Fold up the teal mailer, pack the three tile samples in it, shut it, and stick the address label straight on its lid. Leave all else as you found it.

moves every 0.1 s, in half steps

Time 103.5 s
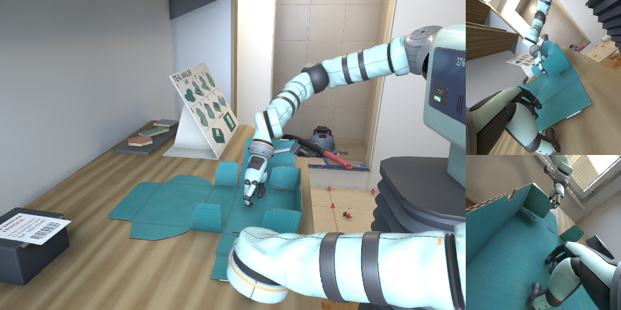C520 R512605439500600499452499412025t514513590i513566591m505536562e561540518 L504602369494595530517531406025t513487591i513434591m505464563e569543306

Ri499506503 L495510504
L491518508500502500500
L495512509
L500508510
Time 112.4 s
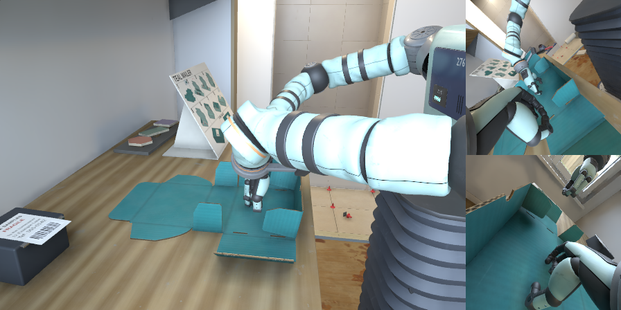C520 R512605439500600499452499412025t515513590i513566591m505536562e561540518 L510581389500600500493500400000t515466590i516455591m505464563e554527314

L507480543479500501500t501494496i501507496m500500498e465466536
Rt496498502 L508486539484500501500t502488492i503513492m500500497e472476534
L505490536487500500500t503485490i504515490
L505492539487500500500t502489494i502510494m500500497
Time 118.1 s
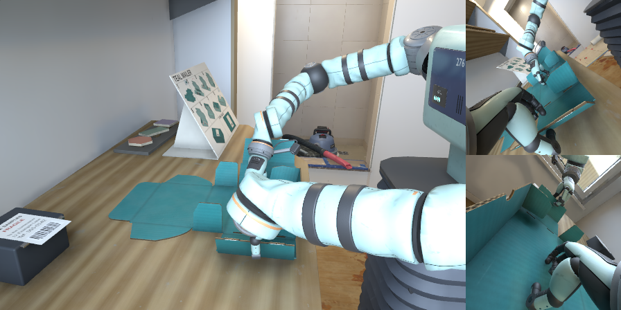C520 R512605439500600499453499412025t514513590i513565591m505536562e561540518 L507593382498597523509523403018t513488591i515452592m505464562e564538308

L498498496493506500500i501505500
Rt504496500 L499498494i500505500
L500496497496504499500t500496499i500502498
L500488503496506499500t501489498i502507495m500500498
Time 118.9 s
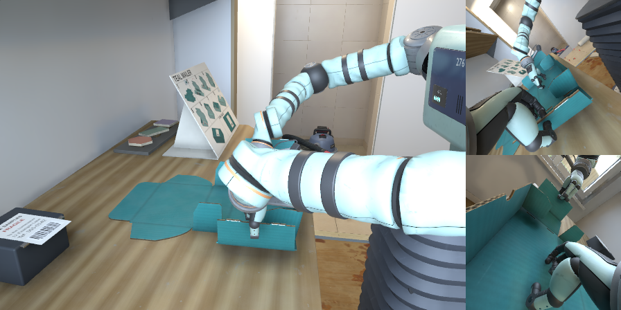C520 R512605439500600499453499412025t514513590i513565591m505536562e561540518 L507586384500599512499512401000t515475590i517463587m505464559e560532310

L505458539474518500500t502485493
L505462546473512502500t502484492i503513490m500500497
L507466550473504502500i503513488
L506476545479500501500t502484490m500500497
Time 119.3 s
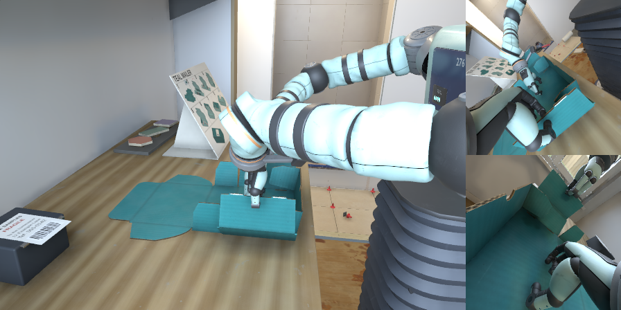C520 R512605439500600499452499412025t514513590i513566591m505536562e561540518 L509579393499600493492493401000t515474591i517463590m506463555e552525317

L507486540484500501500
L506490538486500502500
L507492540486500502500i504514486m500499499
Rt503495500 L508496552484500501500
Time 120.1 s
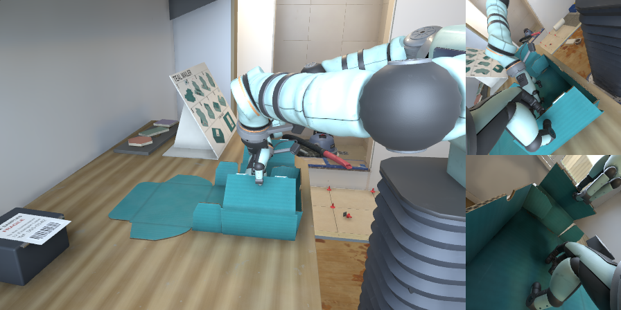C520 R512605439499600499452499412025t514513590i513566591m505536562e561540518 L511577407498597475493475403000t515474591i517461591m506462553e541520332

Rt501497501i499504502
Rt499500500i500498500 L497502500501500498500
Rt500503500i501495499m500500497
L499502502t501486492i504516484
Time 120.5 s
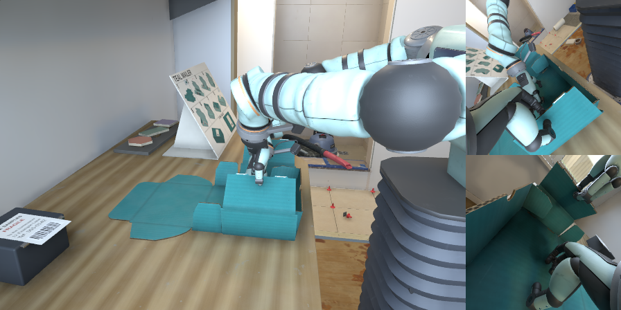C520 R512605439500600500452500412023t513514590i514564590m505537561e561540518 L511577407498597475493475403000t514474591i517461591m506463552e541520332

Rt500503500
Ri500499501m500500497
Rt500501501i499501501
Rt500500501i499502501 Lt501490496i503512489
Rt500499501 L500502497t500497499i501504497
Rm500500501 Lt500501500i500499500
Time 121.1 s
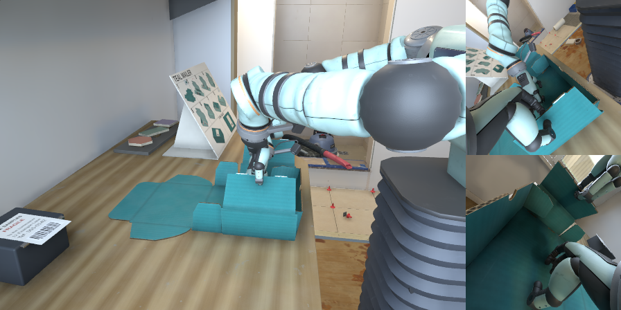C520 R513605439500600500452500412021t513516589i514562590m505537557e561540518 L511577407498597475493475403000t514474591i517461591m506463552e541520332

Ri499503502m500500502 L501500496t500501500
Rt500498501m500500503 L501496496t500502499i500499500
R500514500 L501492496t501503500i500498501
R501510498 L500486493t500506500i499492501m500500502
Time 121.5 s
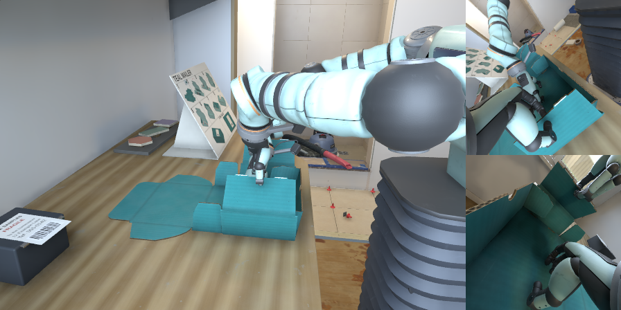C520 R512605439500600500452500412021t513515590i514562590m505536560e561539518 L512576407498597476493476403003t514477591i516459591m506463552e542519331

R504504495m500500501 L499476492t499511500i498483501m500501505
R508496486 L497470490t499516500i498481500m500502506
R516492462500498500500m500500501 L491466488502502501500t499515500i498482499m500501506
R525488441500494500500 L481466483503502502500t499508500m500500505
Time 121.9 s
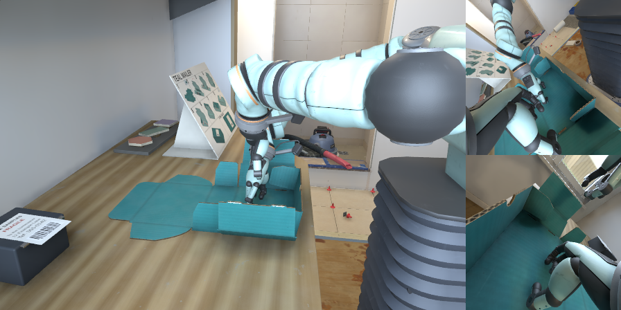C520 R514604435500600500453500412024t513514590i513565591m505536561e560539516 L510571405498597476492476403027t513492591i514440592m506464558e543516329

R530490428499492502500t500499500i500501500m500500502 L460480477508504503500t499499499
R530498428499492502500 L441496475512506507500t499495499
R522504449500494500500 L428510485512506507500t500494499m500499501
R513510470500496500500 L422514500511506506500t501495499
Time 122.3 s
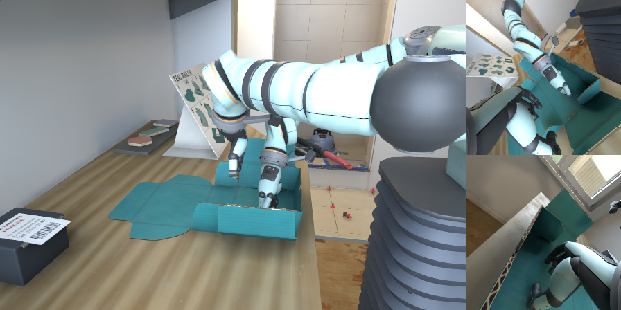C520 R519604421500600500458500409025t513513590i513565591m505536562e557541507 L498569400494599484489484402029t513490591i514434591m506464562e543519330

R507514488 L420514525t501497500
R506514499 L431510540
Rt501500500 L460504530500500503500
R504516501i500501501
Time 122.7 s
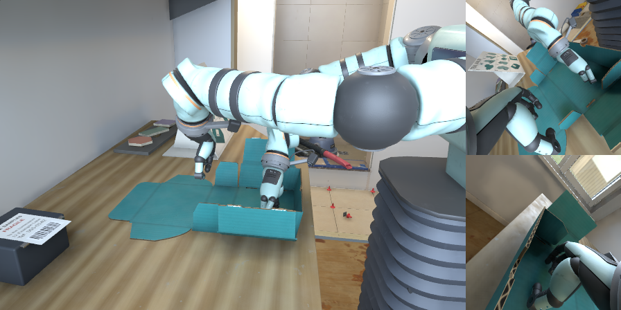C520 R520605419500600500458500409024t512514590i513565590m505536563e556542506 L483572406493599487487486402026t513487591i514434591m506463562e537523343

Rt502499501
hold
Ri500501502 L500500500
hold
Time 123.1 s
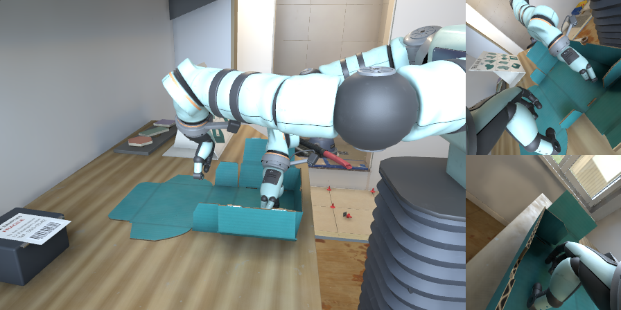C520 R520605419500600500458500409025t512513590i513565590m505536563e556542506 L483572406492599487488486402026t513487591i514434591m506463562e537523343

Lt500500501i499499502m500500501
Lt501504507i500494509m499499512
Rt503499501 Lt501512512i502485513m498490529
Ri500502503 Lt500519511i503481509m498464539
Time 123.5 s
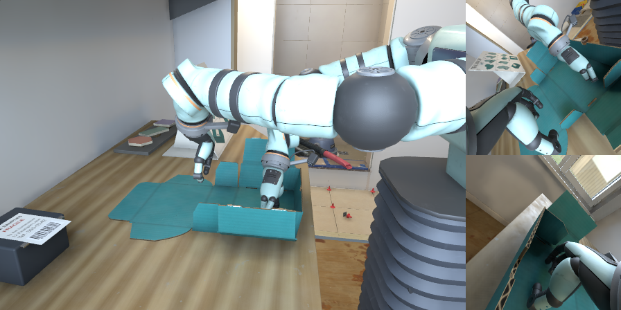C520 R520605419500600500458500409025t512513590i513565591m505536563e556542506 L483572406491599487488486402030t514489595i513429598m505463570e537523343

Lt499518506i504486504m499455530
Ri499502503 Lm500460514
Rt503499501 Li502498500m500477502
Lt499502499m500489499
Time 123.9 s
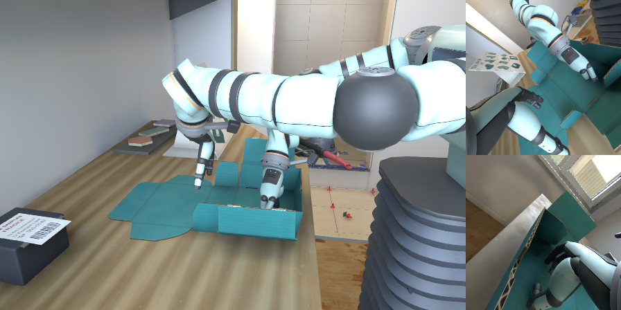C520 R520605419500600500458499409025t513513590i513565591m505536563e556542506 L483572406491599487488486402081t513509604i517411604m503415606e537523343

hold
Ri499503503
Lt500501500
Rt504499501
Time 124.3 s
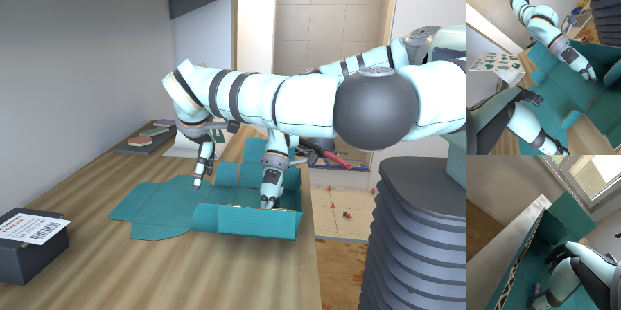C520 R520605419499600499458499409025t513513590i513565591m505536563e556542506 L483572406491599487488486402081t513511603i518411604m503411605e537523343

Ri499504503
hold
Lt500499500i500502500m500501500
L502506497t500494501i500509501m500507500
Ri499505503 L504518495t500489501i500514501m500512500
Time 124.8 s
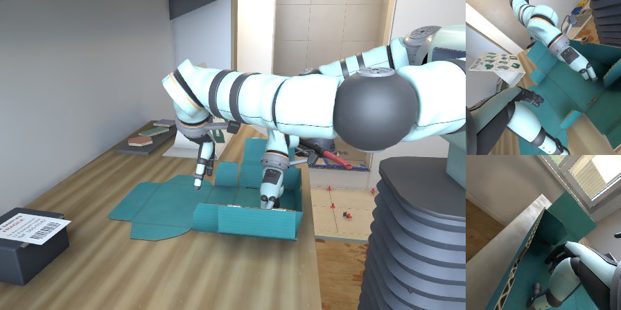C520 R520605419499600499459499409025t513513590i513565591m505536563e556542506 L483572406491599487488486402081t513510603i518413605m503411605e538523342

L504526495t500485501i500514500m500513500e500508500
L504528495t500487500i500512500m500512500
L502526494t500488500i500512500m500512500
L504526495t500487500i500512500m500512500
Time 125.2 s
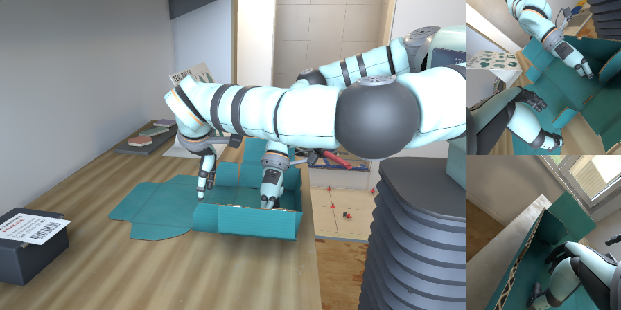C520 R520605419499600499459499409025t513513590i513565591m505536563e556543506 L484579405492599487488486402050t513493604i518432605m503429605e538526342

Ri499506503 L504528495t500487500i500511500m500512500
L502526497t500490500i500505500m500507500
Rt504498502 L501524498t500497500i500503500m500505500
L501524498t500497500m500504500
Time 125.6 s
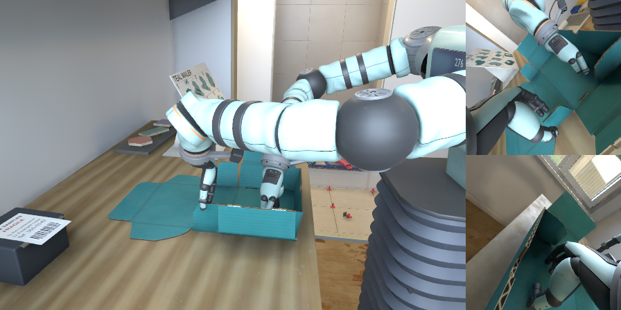C520 R520605419499600499459499409025t513513590i513565591m505536563e556543506 L484584404492599487488486402028t513481605i518441605m503439605e538529342

L501526498i500504500m500501500
L501528498t501490498i500508498m500503499
Ri499507503 L500528500t500498500i500501500m500501500
L500530500t500501500i500497500
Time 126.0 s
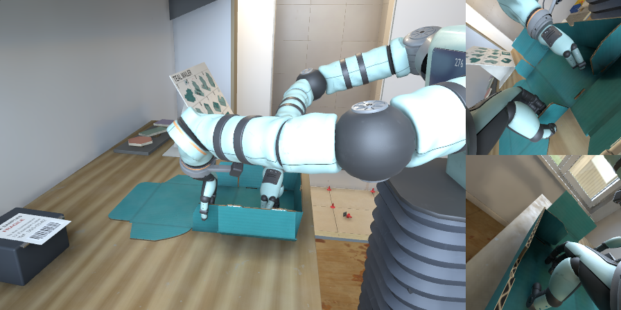C520 R520605419499600499459499409025t513513590i513565591m505536563e556543506 L484591404492599487488486402019t513476604i518447604m504442605e539533343

L501522498
L501508498
hold
Rt505498502
Ri499508503
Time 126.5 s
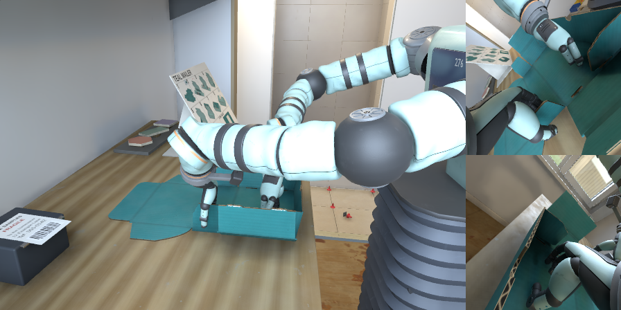C520 R520605419499600499459499409025t513513590i513565591m505536563e556543506 L484595404491599487488486402024t513479604i518442605m504443605e539535344

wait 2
Rt504497502
L500498497
hold
Ri498509503 L501498498
hold
Lt500497500i500502500m500503500
L501498498t500496500i500504500m500505500
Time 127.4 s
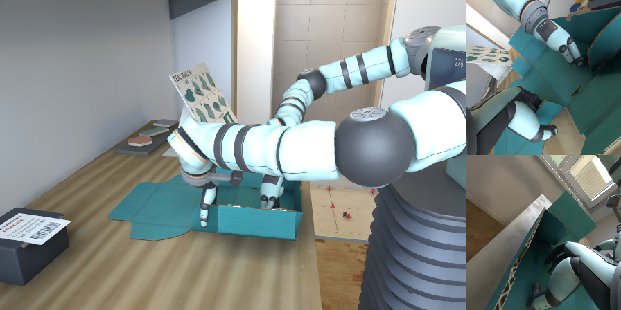C520 R520605419499600499459499409025t513513590i513565591m505536563e556543506 L484595404491599487488486402023t513479604i518442605m504443605e539535344

Lt500496500
Lt500496500i500504500m500505500
Lt500497500i500504500m500505500
Ri498510503 Lt500497500i500504500m500505500
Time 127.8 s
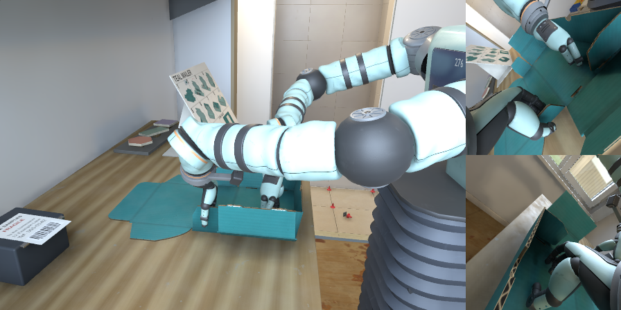C520 R520605419499600499459499409025t513513590i513565591m505536563e556543506 L484595404491599487488486402012t513473604i518448605m504449605e539535344

Lt500496500i500504500m500505500
Li500504500m500505500
Rt504496502 Lt500496500i500504500m500501500
Lt500502500i500504500
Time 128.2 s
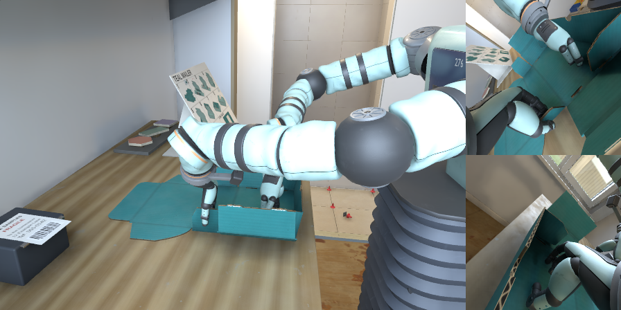C520 R520605419499600499459499409025t513514590i513566591m505536563e556543506 L485595404491599487488486402005t513470604i518452605m503452606e539535344

Lt499500500i500501500m500502499
Lt501488496i499507497m500507497
Lt503476490i499514494m500510496
Lt504472486i499518491m501512494
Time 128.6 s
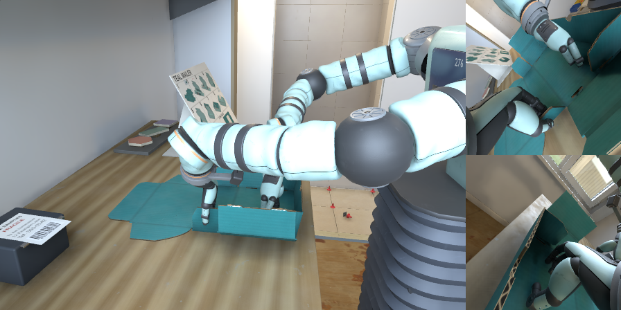C520 R520605419499600499459499409025t513513591i513566591m505536563e556543506 L485595404492599488488487402000t513466603i517454605m503453606e539535344

Lt503476487i499518490m501513493
Lt503477488m501514493
Rt504495502
Li499517491
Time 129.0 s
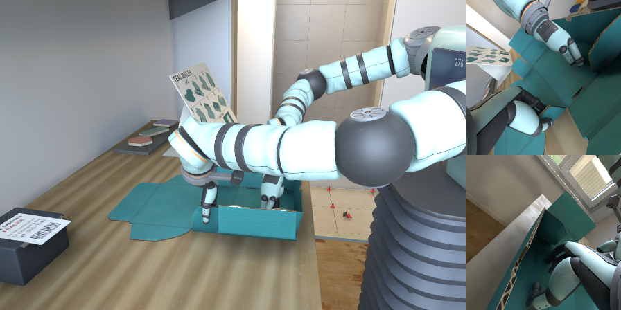C520 R520605419499600499459499409025t514514591i513567591m505536563e556543506 L485595405492599488487487402000t513466603i518455604m501454606e539535344

hold
Ri499508503
hold
Ri498507503
Rt503494501i499507503
L502496494500498503500
Ri499507503 L506492495499498504500
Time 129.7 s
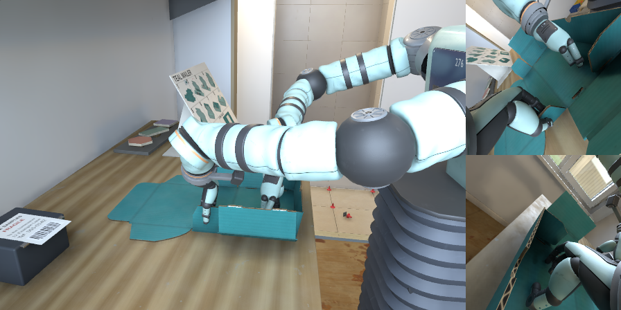C520 R520605419500600499459499409025t514513591i513567592m505536563e556543506 L485594405491599488488487402000t512466603i516455604m501454606e539535343

L512486494500500507500
Ri499506503 L521484496501500508500
L528484496501498508500
Ri498504502 L532484497501498508500
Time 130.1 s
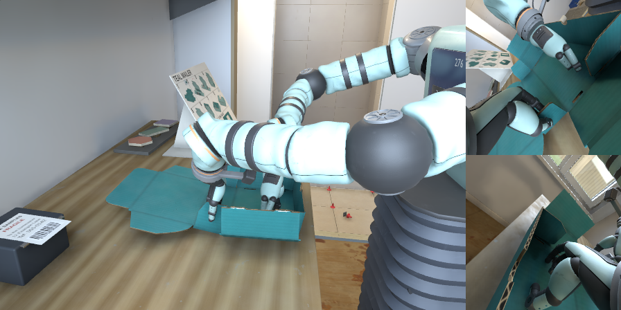C520 R520604418500600499459499409028t515512591i514568592m505536563e556542506 L489592404485598489489487402000t512466603i516456604m501455605e541534337

R502518507 L534488498501500508500
Rt501497500i498503502 L536492500501500508500
L537498501502500507500t503476487i500516492e512492474
Rt499498500i498502502 L540504500502500507500
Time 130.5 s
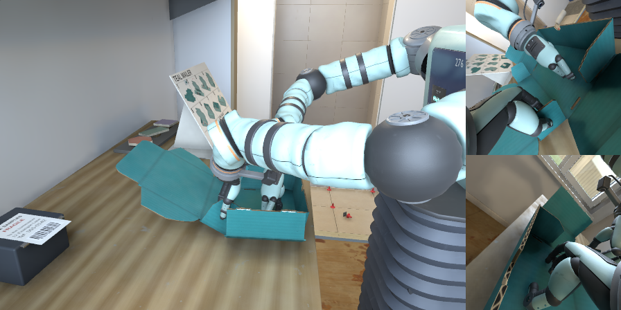C520 R520604418500600499459499409028t517511591i513568592m505536563e556542506 L495591403477597490490487401000t511466603i516456604m501457604e544532330

Ri499501502 L538512499501500506500
L537520498501500506500
Rt499499500i499500502 L533528500500502503500
L526530500500502503500t505475487m503508496
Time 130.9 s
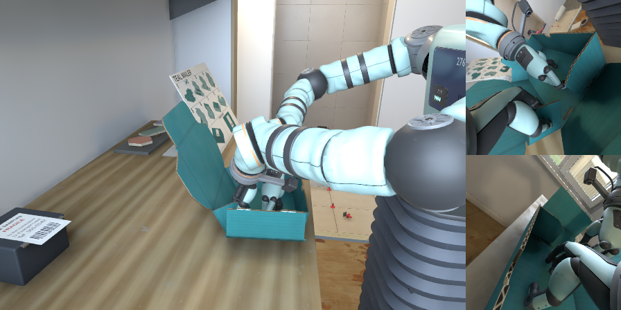C520 R520604418500600499458499409028t517511591i513569592m505536563e556542506 L501593404472595491491488401000t511467603i517456604m502458603e547533325

Ri499499502 L516524499
Rt500499499 Lm501506497
Ri499498501 Lm499505498
Rt500500499i500497501
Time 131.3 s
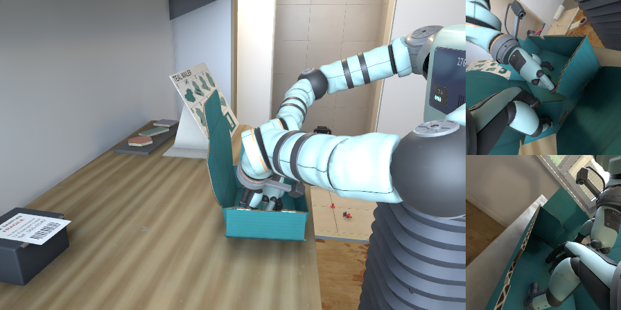C520 R520605418499600499458499409028t517511590i513569592m505536563e556543506 L503595404470595491491488401000t513467603i517456604m504458603e548534324

R500514507
R500502503503496500500i500496501
R502488501503492500500i500495501
R502472504501490498500t498500500i500495501
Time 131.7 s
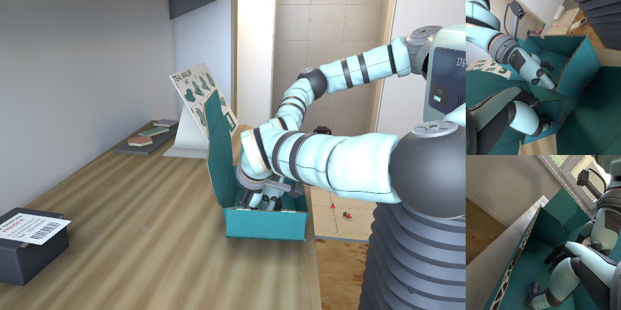C520 R520604418500600500461500408026t517512590i513566592m505536563e556542506 L503595404471595491491488401000t513466603i517456604m503458603e548534324

R500454510500490500500t498501500i500499499
R500440523500492500500t498501500i500501499
R499446527
R498472516t499500500
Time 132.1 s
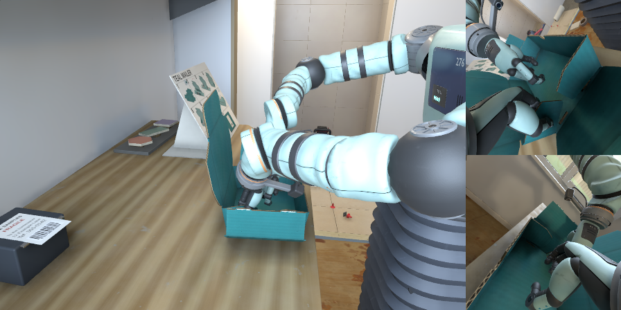C520 R520594422499600500466500406025t514513590i513565592m505536563e555534510 L503595404471595491491488401000t513466603i517456604m503458603e548533324

R499492504
hold
L500498500500500500500
hold
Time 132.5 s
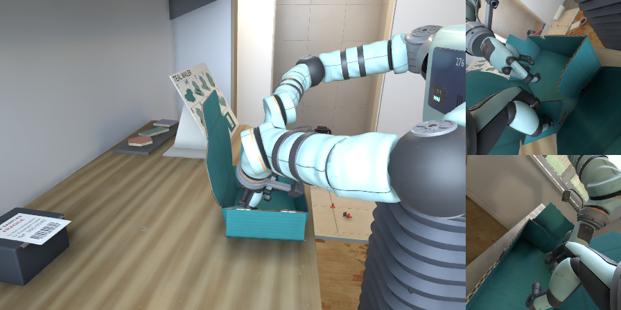C520 R520592423500600500466500406025t514513590i513565592m505536563e555534511 L503594404470595491491488401000t513466603i517456604m503458604e548533324

hold
hold
hold
R500460523500498500500 L504510498
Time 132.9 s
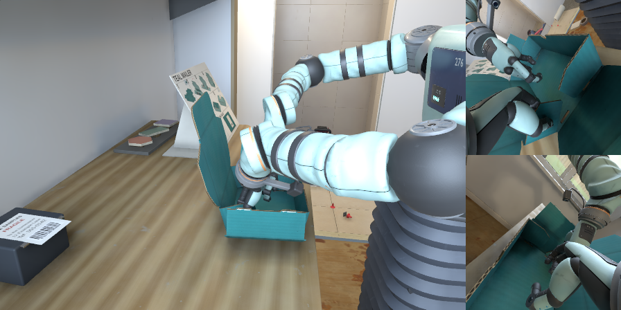C520 R520591423500600500466500406025t514513590i513565592m505536563e555533511 L503594404470595492491488401000t513466603i517456604m503458604e548533324

R497424543500496500500 L505514496497500498500
R497412550500494500500
R496420548500494500500 L501512498
R498450529
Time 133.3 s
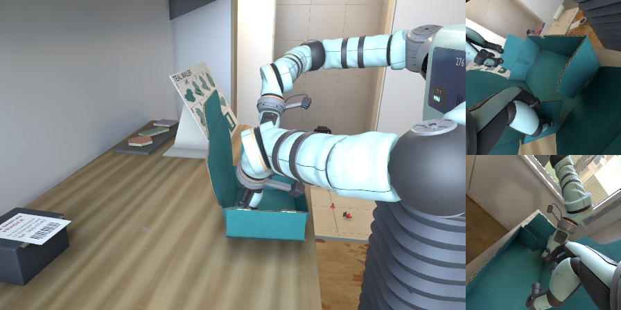C520 R519574433499600500470499405025t514513590i513565592m505536563e558523520 L503595403471595490491487401000t513466603i517456604m503458604e548533324

hold
R500496500 Li499517491m501504499
hold
hold
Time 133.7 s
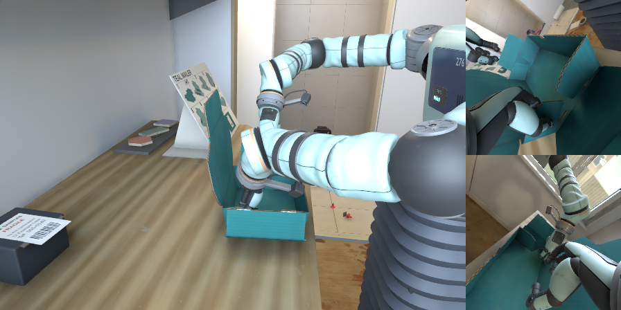C520 R519573434499600500470500405025t514513590i513565592m505536563e558522521 L503595403471595491491487401000t513466603i518456604m504458604e548533324

hold
R499498502
hold
R500500500
R500500500
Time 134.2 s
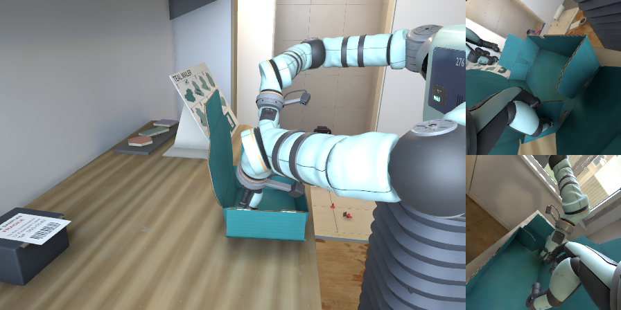C520 R519573434499600500470500405025t514513590i513565592m505536563e558522521 L503595403471595491491487401000t513466603i518456604m504458604e548533324

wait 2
Rt500500501i500501501
Rt501497506i500506507m500501509
Rt501490512i502515512m499508526
Rt499482512i502517511m498532539
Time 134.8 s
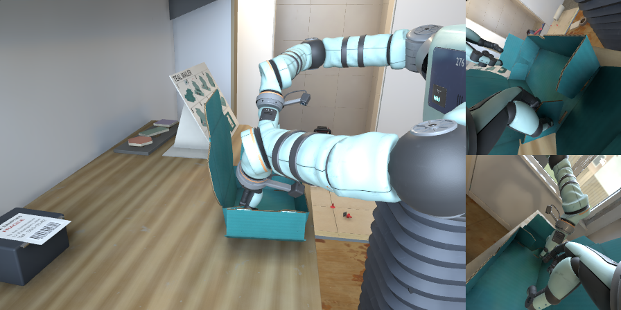C520 R519573434500600500470500405033t515509597i513573600m505537574e558522520 L503595403471595491491487401000t513466603i518456604m504458604e548533324

Rt499481507i504513506m499550532
Rm500544516
Ri503504499m500522502
Rt499498499m500510499
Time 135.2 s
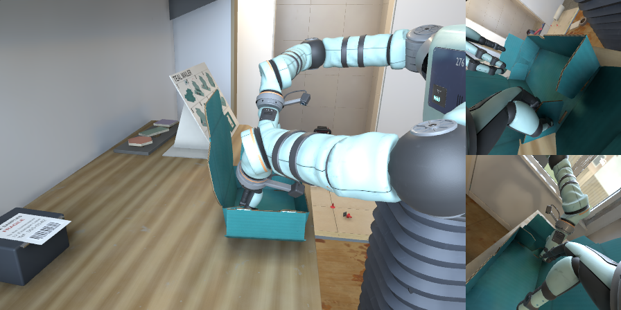C520 R519573434500600500470500405080t513491604i517587605m504586605e558522520 L503595403471595491491487401000t513466603i518456604m504458604e548533324

hold
Rm500503500
Rt500499500
hold
hold
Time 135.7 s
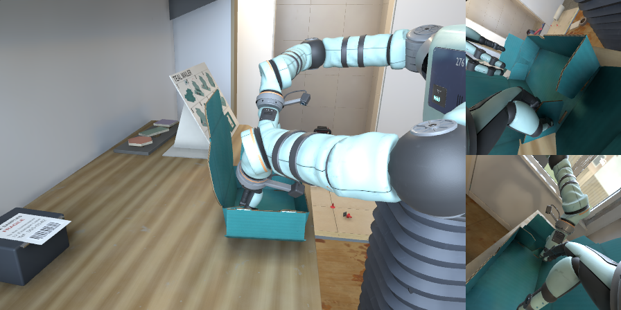C520 R519573434500600500470500405080t513489603i518589604m504590605e558522520 L503595403471595491491487401000t513466603i518456604m504458604e548533324

hold
L499512494
L499516492
L499520489
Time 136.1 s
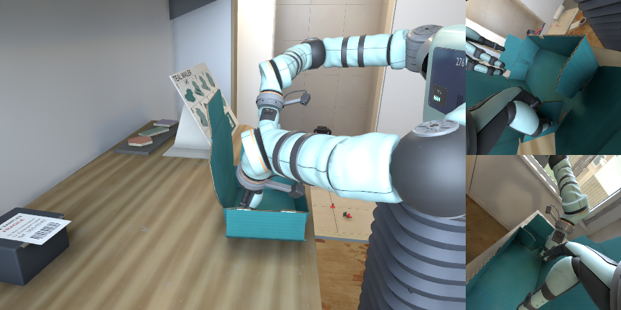C520 R519573434499600500470500405080t513489603i518589604m504590605e558522520 L503595403471595491491488401000t513466603i518456604m504457604e548533324

L497522488t503475487i499515492m500508495
hold
hold
hold
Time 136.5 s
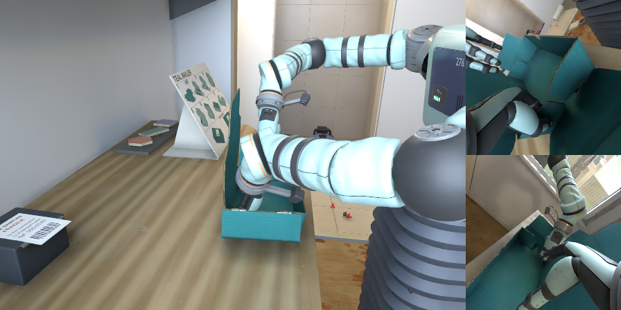C520 R519574434500600500470500405080t513489603i518589604m504590605e558522520 L503597402471595491491487401000t512466603i516456604m503457603e549534324

hold
L500506493
L499504492i501515492m501507497
L499504492
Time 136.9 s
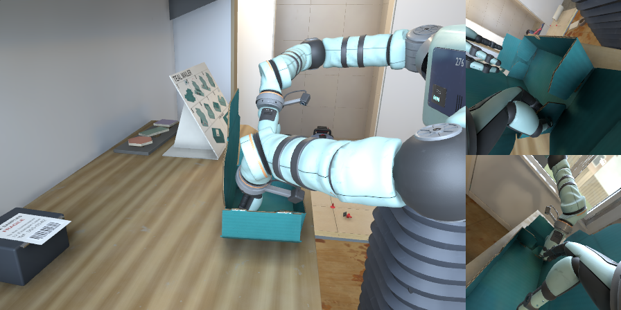C520 R519573434500600500470500405080t513489603i518589604m504590605e558522521 L503597401471595491491487401000t512466603i516456604m503457604e549534323

hold
hold
hold
hold
L500504497
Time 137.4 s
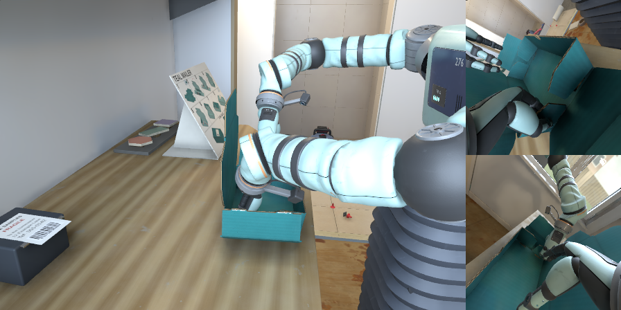C520 R519573434500600500470500405080t513489603i518589604m504590605e558522521 L503596401471595491491487401000t512466603i517457604m503456604e549534323

hold
hold
L502504497
hold
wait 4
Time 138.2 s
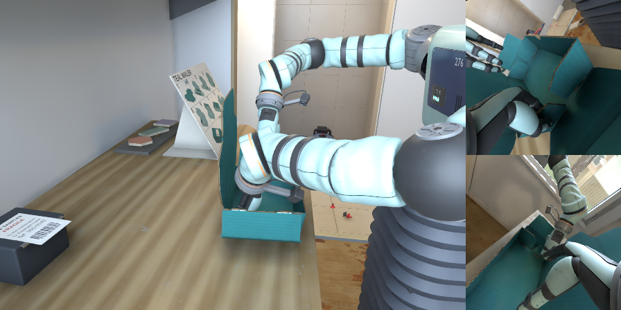C520 R519573434500600500470500405080t513489603i518589604m504590605e558522521 L503596401471595491491487401000t512466603i517456604m503456604e549534323

R503500512505498514500t500505501i500490501m500494500
R506504525510494530500t500511501i500484501m500489500
R510504530510494536500t500511501i500485501m500488500 L502502497
R510504530510494536500t500513500i500487500m500488500
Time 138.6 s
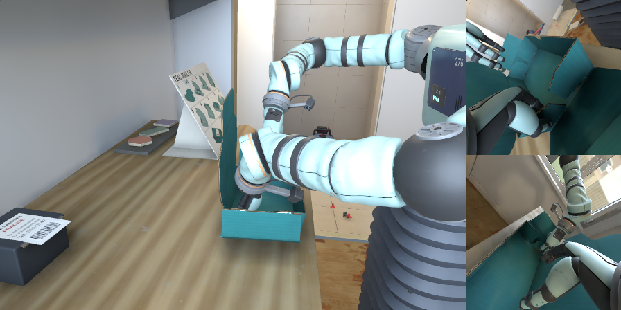C520 R519574438485599504473500404070t513497605i518577605m504582605e561521525 L503596401471595491491487401000t512466603i517456604m503456604e549534323

R510506530510494536500t500512500i500487500m500488500
R508506529510494536500t500512500i500488500m500488500
R508506529512494534500t500512500i500495500m500488500
R507506530512494534500t500511500i500495500m500489500
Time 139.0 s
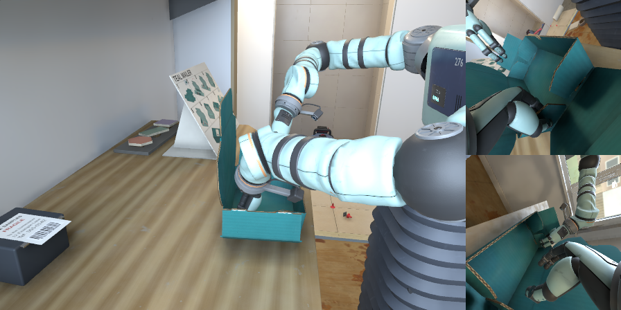C520 R519576446456589510478500403038t513513605i518561605m504565605e567525532 L503596401471595491491487401000t512466603i517457604m503456604e549534323

R507506530512494537500t500502500m500499500
R508508529512494537500t501511498i499489498m500497499
R508512529512494534500t500502500i500498500m500497500
R506514528508496532500t500506499i500497500m500496500
